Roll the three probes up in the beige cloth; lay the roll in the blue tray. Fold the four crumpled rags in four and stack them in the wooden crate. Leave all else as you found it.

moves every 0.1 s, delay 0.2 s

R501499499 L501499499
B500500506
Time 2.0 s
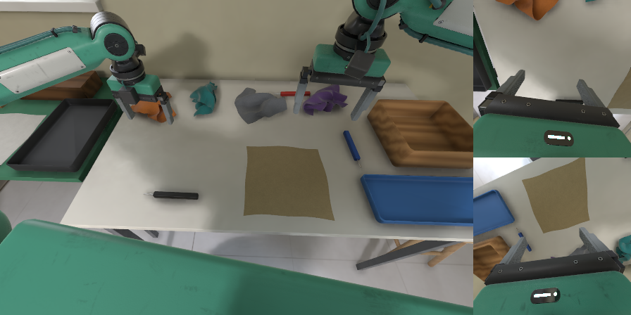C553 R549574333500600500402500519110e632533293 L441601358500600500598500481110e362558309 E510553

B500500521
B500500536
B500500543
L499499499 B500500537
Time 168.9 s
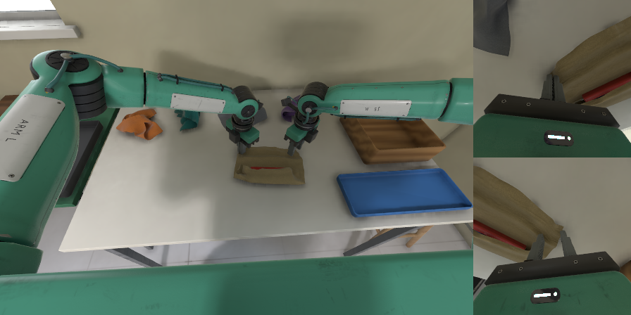C553 R553640361500600500574500567034e627555315 L507646363499600500567500426002e425556332 E497553

R497511500500500500500
R499506499
R500505498500500500495
R499504498
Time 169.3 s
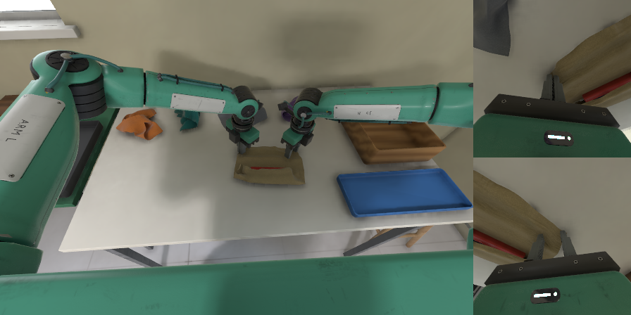C553 R552645362500600500574499567034e626558316 L507646363499600500567500426002e425556332 E497553

hold
hold
R499504497499500500494
hold
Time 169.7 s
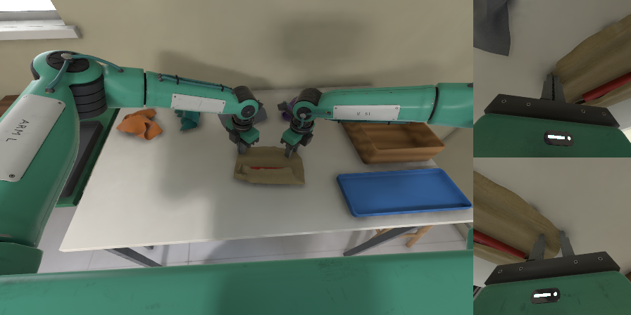C553 R552645362500600501574499567029e626558316 L507646363499600500567500426002e425556332 E497553

R499504497499500500494
hold
R499504497
hold
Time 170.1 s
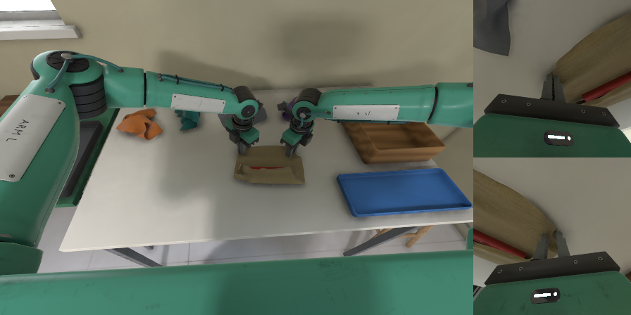C553 R551645362501600500574499567018e625558317 L507646363499600500567500426002e425556332 E497553

hold
R499504497500500500492
R498504496499500500491
R498504496499500500495
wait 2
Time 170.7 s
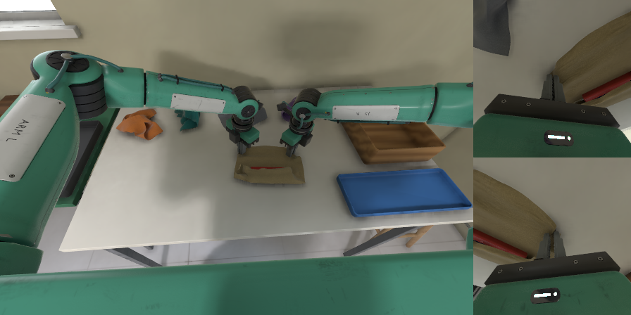C553 R551645361501600500574499567002e625558317 L507646363500600500567500426002e425556332 E497553

hold
hold
R501496497500495500500 L498493498500506500500
R502490496500489500500 L497486496500511500500
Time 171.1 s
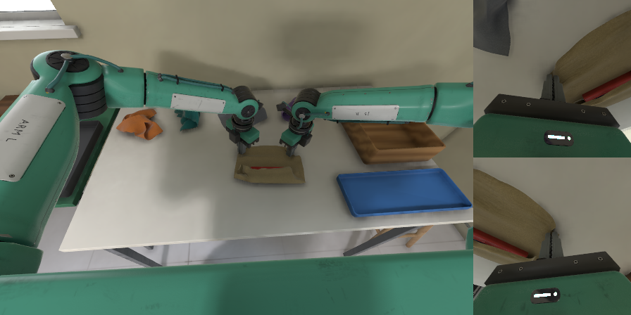C553 R551645361501600500574499567002e625558317 L507646363500600500567500426002e425556332 E497553

R502487497500486500495 L496484495501515500500e495490499
R502489496500486500500 L496486494501517500500e496490499
R503491496500487500500 L495487494500518500500
R503492496500487500500 L495488493499518500500
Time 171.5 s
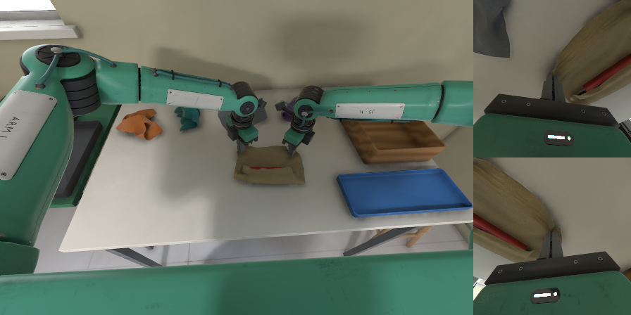C553 R552641360500600500559500581001e627556315 L506640361500600500548500412002e423553331 E497553

R504492497500487499500 L495489493500518501500
R505492496500487498500 L495490492500518501500
R505491495500485498500 L494491491500518501500
R505491493500482499500 L494491491500517501500
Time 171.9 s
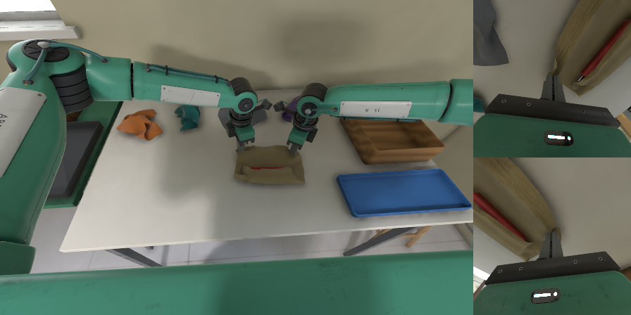C553 R552639359499600500545500589001e629555314 L506636358501600500526500404002e421551331 E497553

R504491492500481499500 L495491491500517501500e498494499
R505492492500480499500e504494496 L495491492500516501500
R505492493500480498500 L495494495500511502500
R505492493500482498500
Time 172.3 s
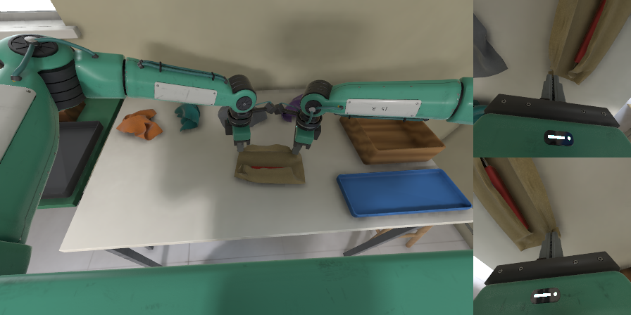C553 R553635356499600500519500598001e631553312 L505632355501600500502500400002e418548330 E497553

R505494495500489498500
hold
R503499499
hold
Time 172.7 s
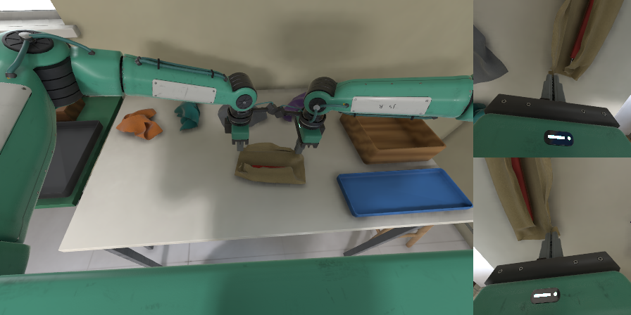C553 R554632354499600500502500600001e632551311 L505631354501600500498500400002e418547330 E497553

hold
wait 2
R502494492506500499500 L497496492506499501500
R501490484512500499500 L498492484511499501500
R501490477515500498500 L498491478515500502500
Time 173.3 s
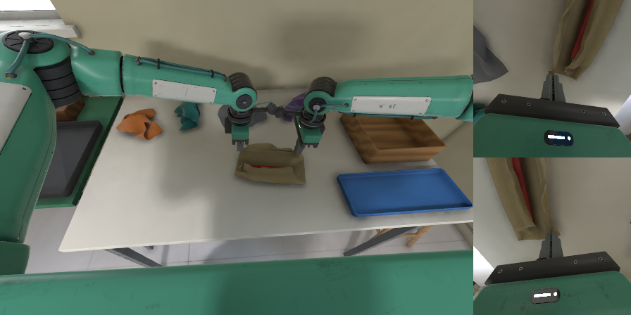C553 R553632353499600503502497600001e633551309 L506631353501600503498503400002e418546329 E497553

R502493476516501498500 L497494476516499502500
R502499477516501498500 L497501476517499502500
R502503477516500499500e509504490 L497505477517500501500e511487500
R502507478517500499500 L497509477516500501500
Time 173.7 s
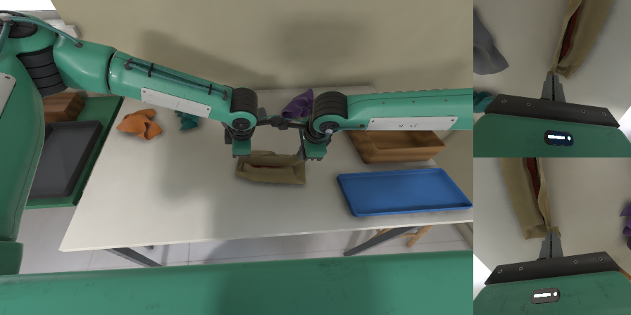C553 R553629344500597525502475597001e638551304 L506629344501597525499525403002e419540329 E497553

R502509479517501499500 L497511478516499501500
R502511481516501499500 L497513481516499501500
R501512483515501499500 L497514484515499501500
R501512486514501499500 L497514486514499501500
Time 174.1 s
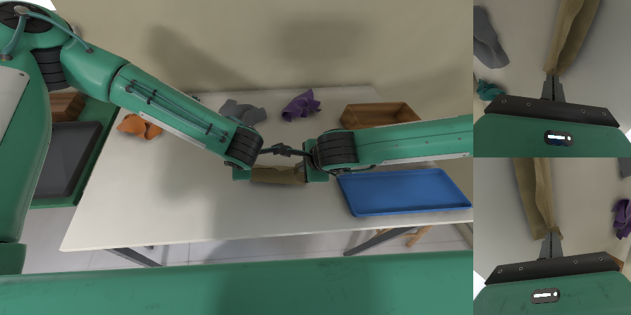C553 R553634335500587549501451587001e641556301 L506634335502587549499549413002e426539330 E497553

R501510490513501499500 L497512489512499501500
R501506494 L497507494508499501500
R501502497503501500500
hold
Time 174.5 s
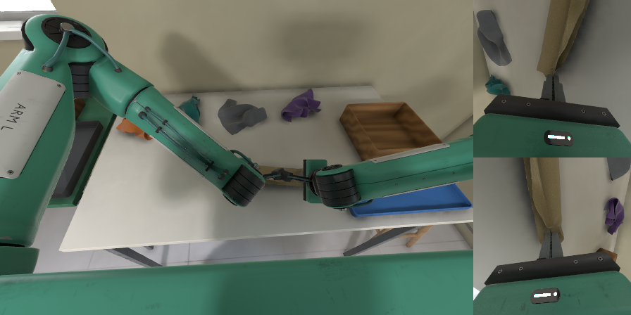C553 R553638332500579561501439579001e640564302 L506638332502579561499561421002e433544332 E497553

hold
hold
R501500496497501499500 L498501495498500501500
R499502492495501499500 L500503492496500501500
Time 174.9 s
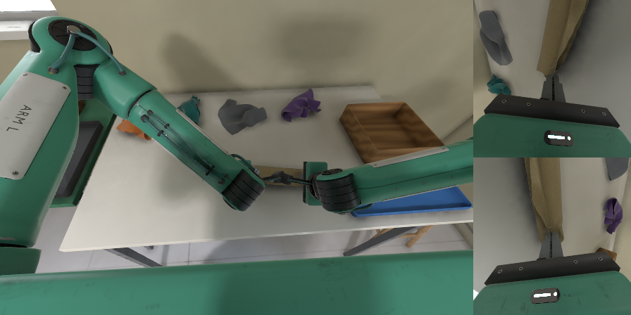C553 R553638332500579561502439579001e640564302 L506638332501579561499561421002e434544332 E497553

R499503491493500499500e497495503 L499504490494499501500
R500503491493500499500e497493503 L499504491494499500500
R500501494495501499500e499496502 L498502494496499500500
Re500500501 L498501497
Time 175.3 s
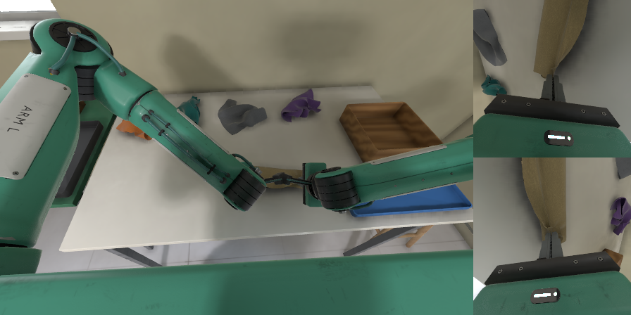C553 R553640329500584554501446584001e640563303 L506639328501583555498555417002e433545332 E497553

hold
R501500499500500500500
hold
hold
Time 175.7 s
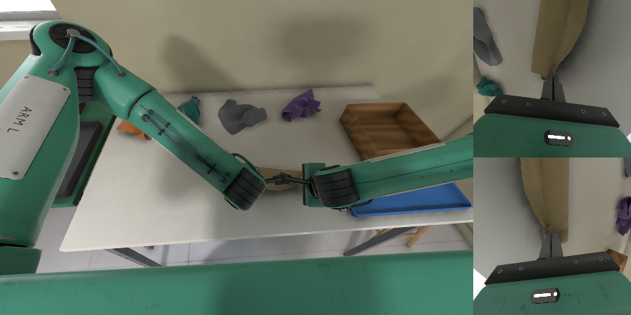C553 R553640328500585552501448585001e640563302 L506640328501584554499554416002e433545332 E497553

R500498498498501499512 L498499498498500500512
R500497496495501499524 L498497496495500500524
R501494493494500500500 L497494494493499500500
R501490492492500500538 L497491491492499500505
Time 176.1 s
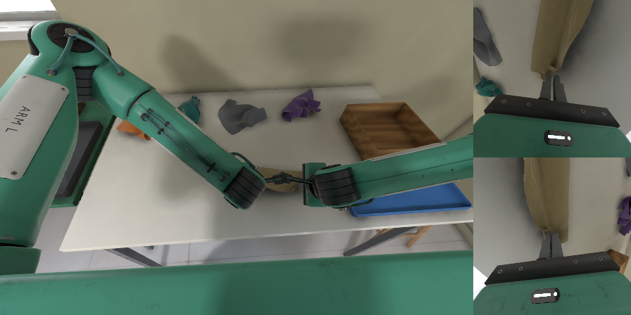C553 R553640328501587549501451587001e640562303 L506639327501586551498551414026e431545332 E497553

R501485492489500500500 L493486490489500500500
R499481495486500500540e501477499 L487481490485500500500e473483493
R494477501483500500522 L475477493483500500500
R489477507482500499524 L464476495483500500500
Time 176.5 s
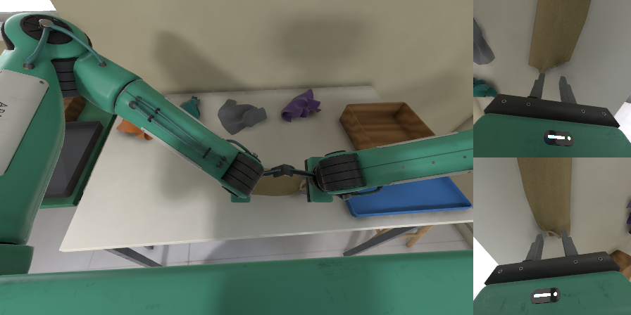C553 R553634325500594535502465594056e641555301 L503634324500593537499537407031e423540330 E497553

R482480511483500500500 L456480499483500499500
R477486514484500500510 L454486502483500499500
R475492515486500500500 L452493502484500500500
R477497514488500500500 L455497502487500500500e455503477
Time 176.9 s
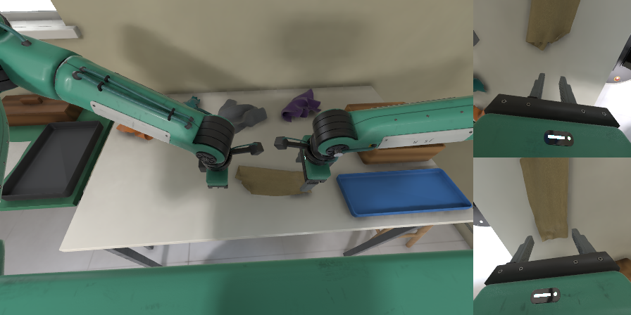C553 R547626330500599511502489599090e635548307 L486626324501599513498513401031e399536322 E497553

R485499508493500500500 L472499501492500500500
L490499499
L500499498500500501500
hold
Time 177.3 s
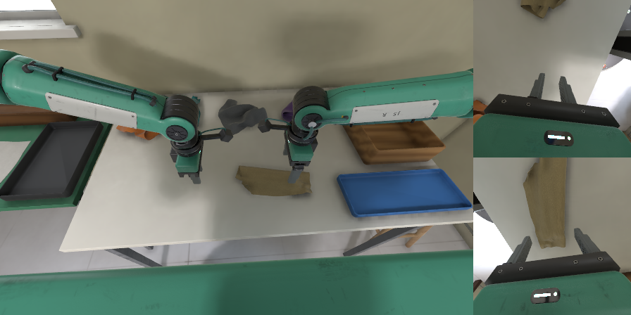C553 R541625334501600499502501600090e629547314 L474625324501600500498500400031e387536315 E497553

hold
hold
L500500499
hold
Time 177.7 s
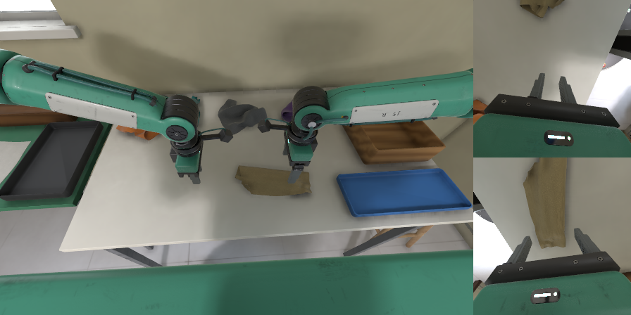C553 R541625334500600500502500600090e628547314 L474625324500600500498500400031e387536316 E497553

R501500500
hold
R500499499
hold
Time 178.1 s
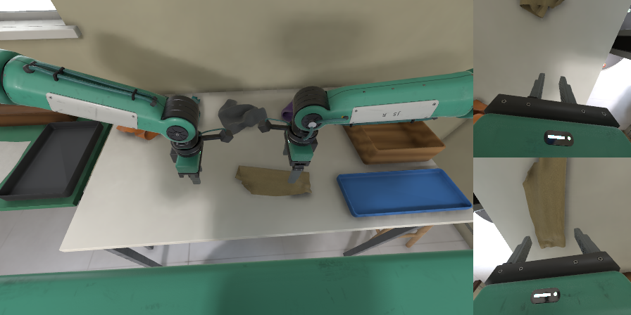C553 R541626334500600500502500600090e628547314 L474625324500600500498500400031e387536316 E497553

R496502499500501500505
R491509500500503500500
R486514500500504500506
R485515500500504500500
R486515500500504500505
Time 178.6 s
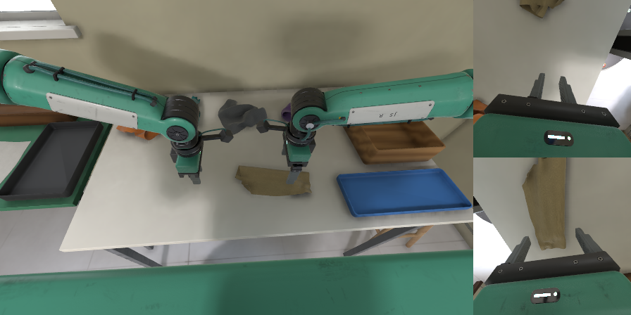C553 R538629334500600500505500600101e625549316 L474625324500600500498500400031e387536316 E497553

R487517500500505500500
R490519500e486508510
R494522499
R496518499
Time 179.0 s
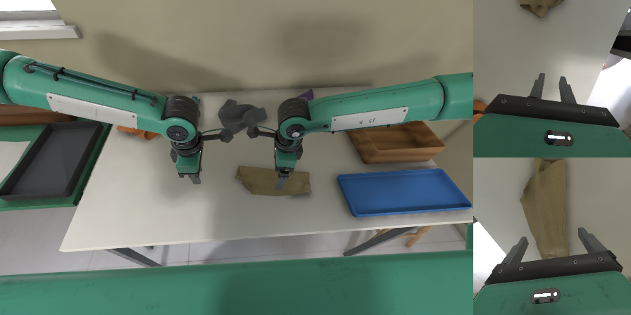C553 R533636335500600500511500599106e619553321 L474625324500600500498500400031e387536316 E497553

hold
R500501499
hold
hold
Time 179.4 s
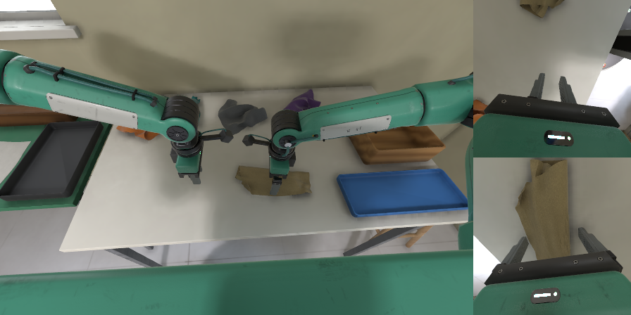C553 R532642335501600500511500599106e618556322 L474626324500600500498500400031e387536316 E497553

hold
R499498501500501500486
R499497502500501500472
R500497503
R500498503
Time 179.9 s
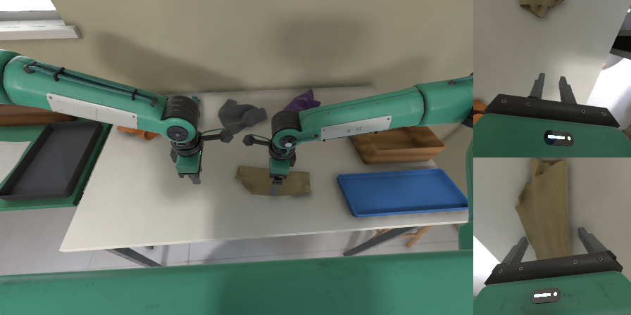C553 R532641335500600500512500599078e618555322 L474625324500600500498500400031e387536316 E497553

R500502501
R500506500
R500508499
R500507499501500500493
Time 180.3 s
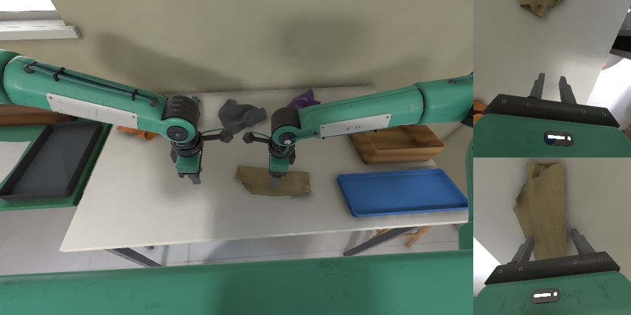C553 R532642336500600499512500599078e618556322 L474625324500600500498500400031e387536316 E497553

R500504499
R500501500500500500492
hold
R499499500500500500490
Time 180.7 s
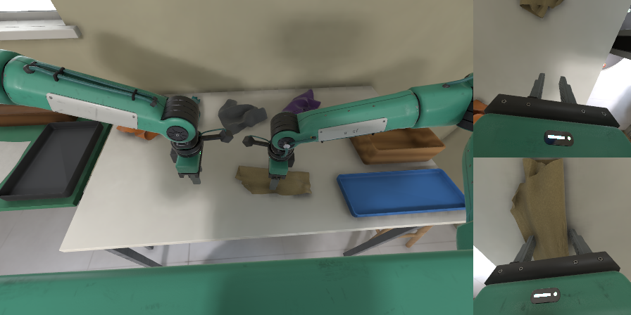C553 R532645336501600500512500599063e617557322 L474625324500600500498500400031e387536316 E497553

R499499501500500500493
R500499501500500500496
hold
hold
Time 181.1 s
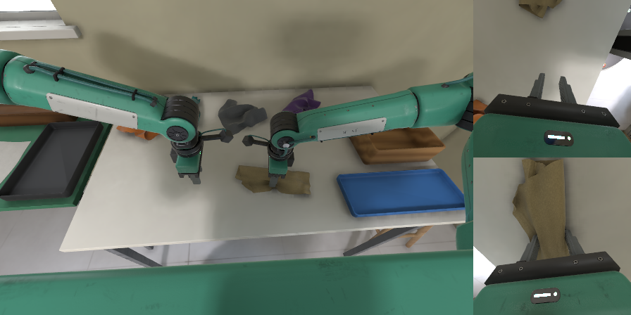C553 R532644337500600500512500599053e617557323 L474625324500600500498500400031e387536316 E497553

hold
R500499499500500500493
R500499499
hold
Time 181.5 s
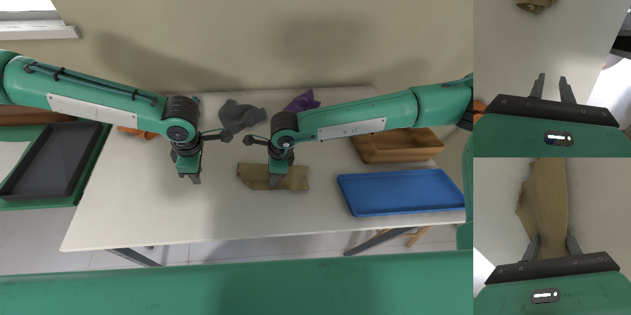C553 R532645337500600500512500599042e617557322 L474626324500600500498500400031e387536316 E497553

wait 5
R500499499500500500493
hold
hold
hold
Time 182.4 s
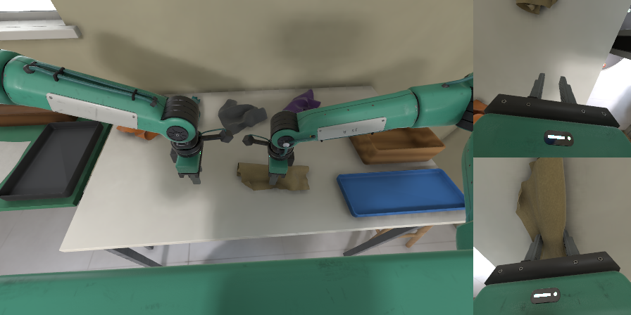C553 R532644337500600500512500599035e617557322 L474625324500600500498500400031e387536316 E497553

hold
hold
R499500500500500500493
hold
R500500499
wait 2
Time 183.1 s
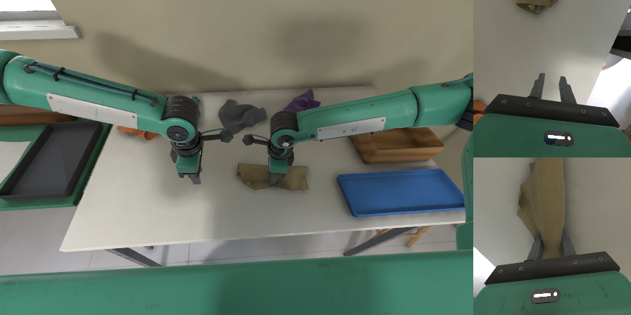C553 R532644337501600499512501599034e617557323 L474625324500600500498500400031e387536316 E497553

hold
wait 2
R500494499
R501487499
R503483500
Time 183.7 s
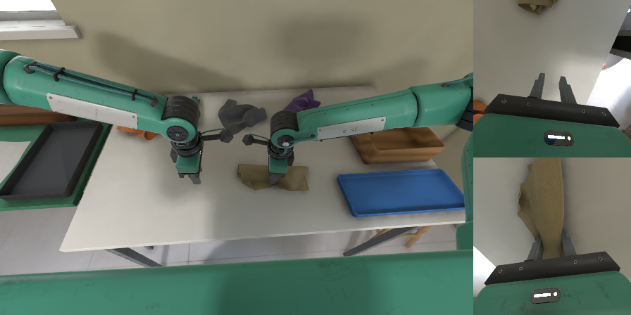C553 R532643337500600499512501599034e617557322 L474626324500600500498500400031e387536316 E497553

R504481499
R507479499501500500500
R511478499
R516480498e515487488
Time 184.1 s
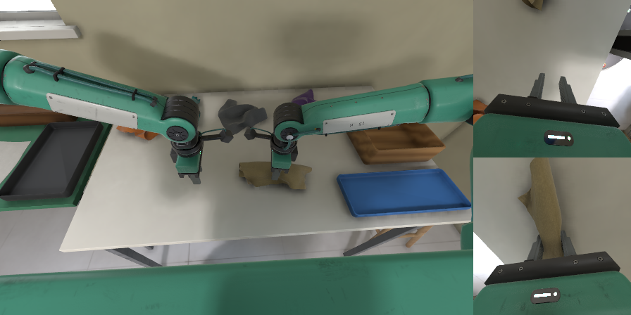C553 R534636337500600499512501599034e620553320 L474625324500600500498500400031e387536316 E497553

R521482498
R527486498501498499500
R533490498
R539495497501497500500
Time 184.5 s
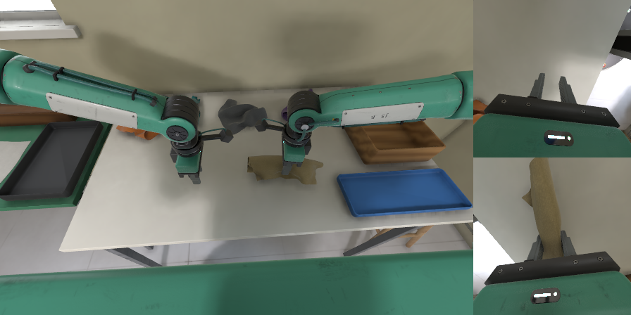C553 R542629336500600500511500599034e629549314 L474625324500600500498500400031e387536316 E497553

R542497497500497500500
R543498497500497500500e529501466
R543498498e527500465
R543498497501498499500
